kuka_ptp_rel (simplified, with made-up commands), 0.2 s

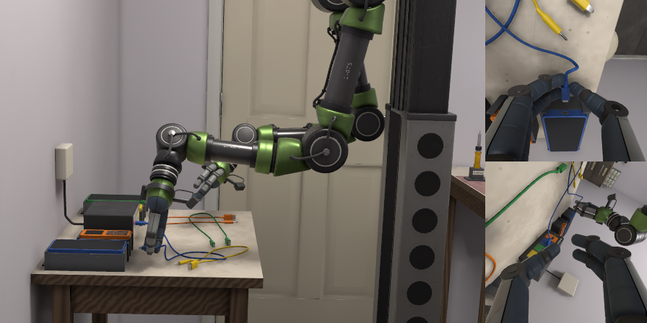R joints -3 -22 109 27 -51 -90, 436 -48 924, 42 86 -27, -38 44 81, 16, tips 0 -17 146, 12 16 147, -12 16 146. L joints -4 5 91 -42 -88 -88, 531 271 866, 15 3 -99, 6 100 4, 5, tips 0 12 145, 12 -8 146, -12 -11 147. Torso joints 717. Base. Camera 393 1881 1347, -4 -98 -17, -100 3 3

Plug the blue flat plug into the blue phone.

R: GRIP(15.5)
L: PTP_REL {A1 0.04, A2 0.04, A3 -0.13, A4 0.00, A5 0.10, A6 0.04}
L: GRIP(0.0)
